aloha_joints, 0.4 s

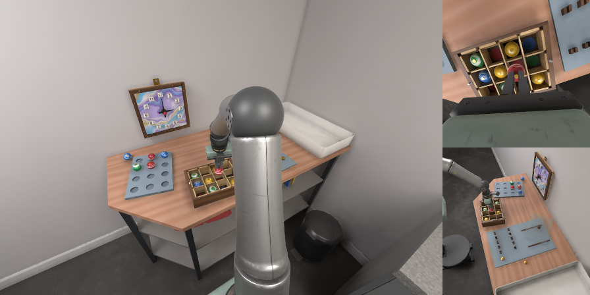R joints 22 25 6 106 -4 42 3, 533 -159 128, 12 -4 -99, -31 -95 0, 9. Torso joints 530. Camera 8 109 704, 69 -37 -62, -47 -88 0
[0.391, 0.439, 0.099, 1.852, -0.064, 0.730, 0.051, 0.08, 0.530]

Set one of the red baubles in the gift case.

[0.397, 0.441, 0.099, 1.855, -0.059, 0.727, 0.047, 0.07, 0.530]
